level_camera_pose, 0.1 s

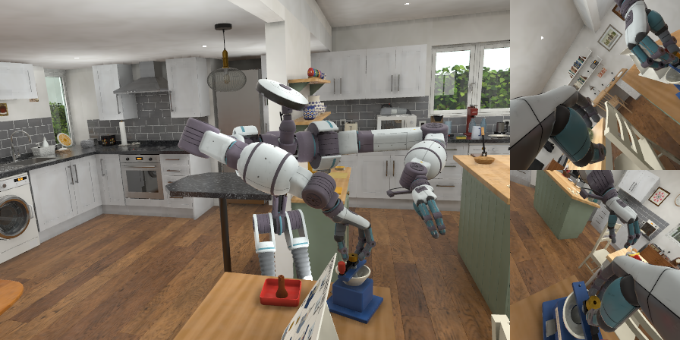R 282 510 1080, 0 100 -1, 98 0 18, 25, tips 20 34 153, 34 79 154, 8 80 155. L 555 462 1112, 18 82 -55, 29 49 82, 45, tips 22 -25 153, 34 -91 154, 9 -91 155. Base. Camera 691, -1 20 98, 100 5 0
R570628520500600499598500518025t500500500i500500500m500500500 L639615528518582445529549582045t500500500i500500500m500500500 B500500500

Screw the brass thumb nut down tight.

R571628520500600499587500549026t500500499i500501500m500501500 L639616528518582445529549582046
